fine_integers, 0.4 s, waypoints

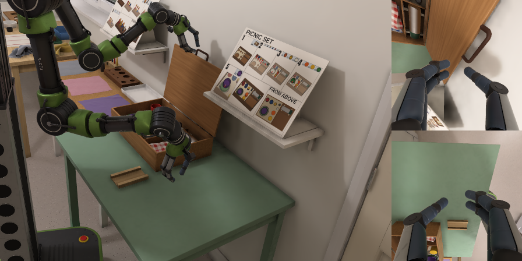R 484 -351 231, 0 0 -100, -90 -45 0, 32, tips 0 -25 145, 12 24 147, -12 24 146. L 695 277 472, 57 -12 -81, 70 58 41, 26, tips 0 22 146, 12 -21 147, -12 -21 147. Base. Camera 193 -1399 1027, 27 83 -49, 96 -26 9
48383,-35117,23144,-26695,16533,0,3199,0,-2517,14530,1152,2383,14689,-1151,2401,14649,69521,27696,47220,11922,22345,2283,2638,0,2247,14550,1151,-2082,14683,-1152,-2121,14677,0,0,0

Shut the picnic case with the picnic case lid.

48365,-35104,23159,-26699,16535,-12,3285,0,-2627,14519,1151,2423,14688,-1152,2421,14636,71431,31203,48190,15152,22035,6635,2638,0,2254,14546,1152,-2093,14678,-1151,-2132,14672,-7,21,1
